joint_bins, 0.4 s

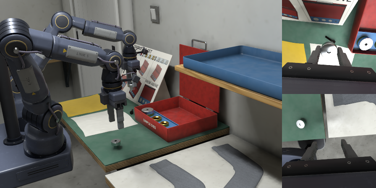R joints -31 -14 -40 122 -31 68 3, 281 -339 1020, 1 0 -100, 0 -100 0, 65. L joints -23 45 -12 69 -11 72 19, 563 98 1000, 0 0 -100, 0 -100 0, 45. Torso joints 514. Base. Camera -162 -1421 1514, 43 84 -32, 88 -47 -6

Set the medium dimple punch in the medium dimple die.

128 128 128 128 128 128 128 151 102 157 134 96 132 141 158 81 128 128 128 128
